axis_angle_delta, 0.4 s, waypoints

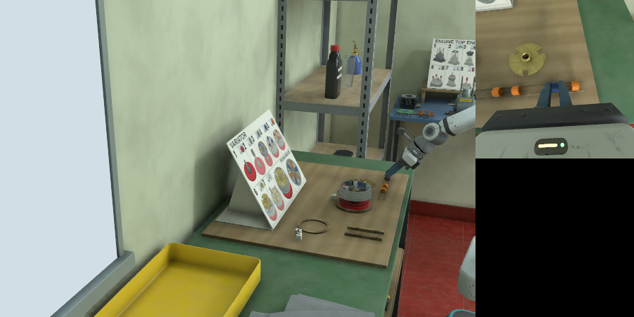R 478 -4 41, 64 11 -76, 17 -99 1, 14. Base. Camera -25 1949 799, 48 -81 -34, -86 -51 0

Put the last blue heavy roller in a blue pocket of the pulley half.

position: 0.5 1.6 3.4; rotation: 0.23 0.87 -0.44 3.9; gripper: 1.0
